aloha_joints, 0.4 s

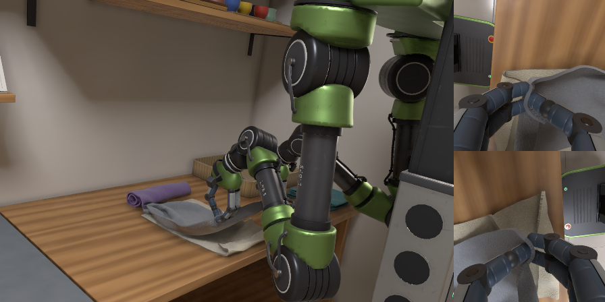R joints -34 -17 142 -25 -88 -149, 359 -99 107, 7 0 -100, -99 8 -7, 0, tips 0 -5 142, 12 6 144, -12 6 145. L joints -30 -16 141 -23 -87 -152, 370 108 109, 7 0 -100, 99 8 7, 0, tips 0 5 141, 12 -8 144, -12 -7 144. Torso joints 588. Base. Camera -284 892 533, 62 -75 -23, -74 -66 13
[-0.528, -0.274, 2.465, -0.404, -1.526, -2.653, 0.00, 0.000, 0.005, 0.141, 0.012, -0.008, 0.144, -0.012, -0.007, 0.144, -0.587, -0.290, 2.473, -0.440, -1.534, -2.607, 0.00, 0.000, -0.005, 0.142, 0.012, 0.006, 0.144, -0.012, 0.006, 0.145, 0.588, 0.000, 0.000, 0.000]

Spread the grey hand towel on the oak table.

[-0.509, -0.283, 2.386, -0.377, -1.482, -2.641, 0.00, 0.000, -0.011, 0.132, 0.012, 0.007, 0.137, -0.012, 0.007, 0.138, -0.558, -0.298, 2.390, -0.400, -1.492, -2.599, 0.00, 0.000, 0.012, 0.133, 0.012, -0.008, 0.137, -0.012, -0.009, 0.137, 0.588, 0.000, 0.000, 0.000]
